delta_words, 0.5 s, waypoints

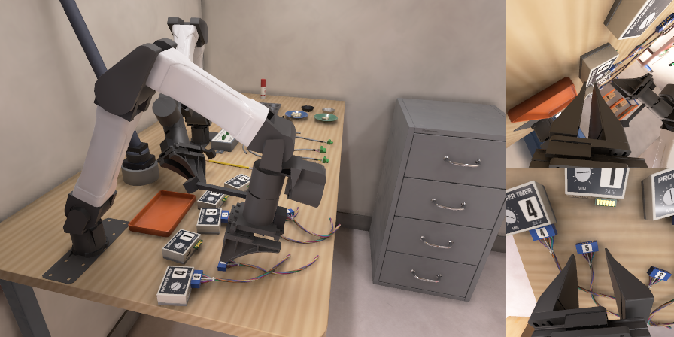R -46 440 522, -18 98 2, 10 0 99, 45. L -124 436 763, 30 61 -73, 70 -67 -27, 12. Camera 478, 1 45 89, 100 -1 0

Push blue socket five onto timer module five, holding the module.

R left 1 down 4 near 1 tipaway 0 close 1 L down 2 away 2 open 1
